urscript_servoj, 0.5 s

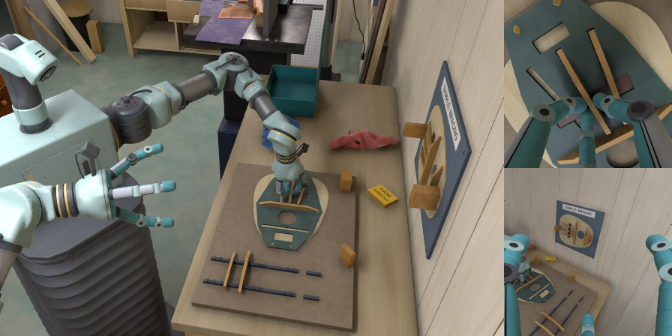R joints 82 28 -49 139 -150 72 -37, 408 69 460, 46 88 -7, 82 -46 -33, 142, tips 0 -82 147, 71 41 147, -71 41 147. L joints 90 97 -106 113 -134 93 26, 297 571 42, 1 16 -99, 83 55 10, 8, tips 0 16 148, 6 -7 146, -10 -7 145. Torso joints 393. Base. Camera 962 -255 1033, -54 54 -65, 71 71 0
servoj([1.4329, 0.4816, -0.8469, 2.4296, -2.6231, 1.2530, -0.6506]) # right
rq_move(0) # right
set_thumb([0.000, -0.082, 0.147]) # right
set_index([0.071, 0.041, 0.147]) # right
set_middle([-0.071, 0.041, 0.147]) # right
servoj([1.5680, 1.6859, -1.8417, 1.9762, -2.3322, 1.6269, 0.4524]) # left
rq_move(240) # left
set_thumb([0.000, 0.016, 0.148]) # left
set_index([0.006, -0.007, 0.146]) # left
set_middle([-0.010, -0.007, 0.145]) # left
set_torso([0.393])
set_base([0.000, 0.000, 0.0000])

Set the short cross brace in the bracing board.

servoj([1.5803, 1.6995, -1.7866, 1.9910, -2.3416, 1.7080, 0.4033]) # left
rq_move(215) # left
set_thumb([0.000, 0.021, 0.147]) # left
set_index([0.016, -0.011, 0.146]) # left
set_middle([-0.016, -0.009, 0.146]) # left
set_base([0.000, 0.000, 0.0001])
